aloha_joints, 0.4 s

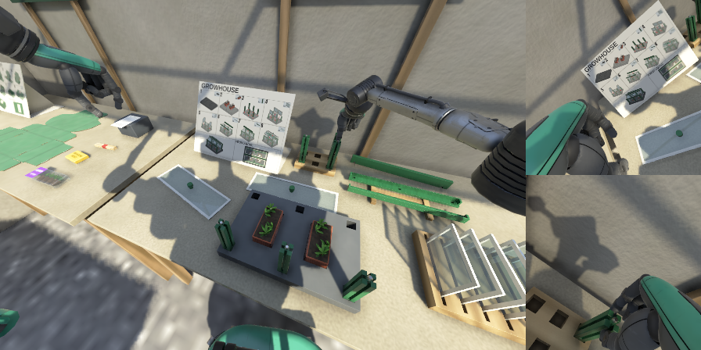R joints 98 21 -96 46 68 -58 48, 746 -201 135, 0 1 -100, 97 -25 0, 10, tips 15 29 125, 16 63 126, 6 44 74, -10 40 66, -21 39 59. L joints 65 68 -19 87 81 -92 -11, 520 441 317, 0 0 -100, -94 34 0, 19, tips 15 -23 124, 15 -70 125, 7 -44 74, -10 -40 66, -21 -39 59. Torso joints 238. Base. Head 7 37. Camera 143 10 493, 71 9 -70, 12 -99 -2
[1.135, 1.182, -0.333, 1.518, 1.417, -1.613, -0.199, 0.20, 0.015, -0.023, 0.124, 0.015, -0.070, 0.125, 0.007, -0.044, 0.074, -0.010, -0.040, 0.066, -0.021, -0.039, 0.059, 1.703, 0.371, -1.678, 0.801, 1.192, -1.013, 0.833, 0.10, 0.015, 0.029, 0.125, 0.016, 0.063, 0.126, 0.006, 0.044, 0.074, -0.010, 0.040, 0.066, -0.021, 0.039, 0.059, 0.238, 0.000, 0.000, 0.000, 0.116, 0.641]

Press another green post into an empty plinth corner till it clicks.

[1.135, 1.183, -0.332, 1.518, 1.417, -1.613, -0.199, 0.20, 0.015, -0.023, 0.124, 0.015, -0.070, 0.125, 0.007, -0.044, 0.074, -0.010, -0.040, 0.066, -0.020, -0.039, 0.059, 1.703, 0.371, -1.678, 0.801, 1.191, -1.013, 0.834, 0.00, 0.017, 0.044, 0.120, 0.018, 0.048, 0.121, 0.006, 0.044, 0.069, -0.010, 0.040, 0.061, -0.020, 0.040, 0.054, 0.238, 0.000, 0.000, 0.000, 0.116, 0.641]
